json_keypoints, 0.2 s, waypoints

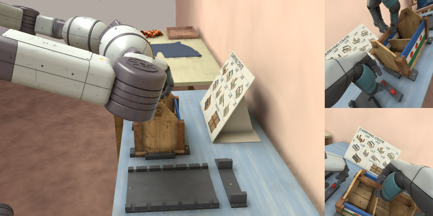R 696 132 174, 8 8 -99, 96 -26 5, 15, tips 21 41 153, 30 76 154, 6 76 155. L 721 302 84, 5 -4 -100, -71 71 -6, 24, tips 22 -36 153, 30 -80 154, 6 -80 155. Base. Camera 353 -1053 623, 27 88 -38, 95 -30 -3
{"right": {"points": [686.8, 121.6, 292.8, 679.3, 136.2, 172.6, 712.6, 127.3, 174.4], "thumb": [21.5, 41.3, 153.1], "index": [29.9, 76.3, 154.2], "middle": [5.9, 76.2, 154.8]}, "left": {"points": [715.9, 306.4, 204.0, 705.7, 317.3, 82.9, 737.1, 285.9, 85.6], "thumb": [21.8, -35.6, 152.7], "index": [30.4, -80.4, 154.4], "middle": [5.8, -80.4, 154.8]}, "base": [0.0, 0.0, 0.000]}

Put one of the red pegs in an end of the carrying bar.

{"right": {"points": [688.1, 127.3, 292.7, 687.7, 140.0, 173.0, 707.1, 134.6, 174.0], "thumb": [24.3, 57.2, 148.1], "index": [29.1, 66.9, 151.4], "middle": [6.2, 68.9, 151.2]}, "left": {"points": [715.9, 306.8, 204.7, 705.8, 317.8, 83.6, 737.1, 286.0, 86.3], "thumb": [21.8, -35.3, 152.8], "index": [30.3, -80.6, 154.5], "middle": [5.8, -80.1, 154.8]}, "base": [0.1, 0.0, 0.000]}
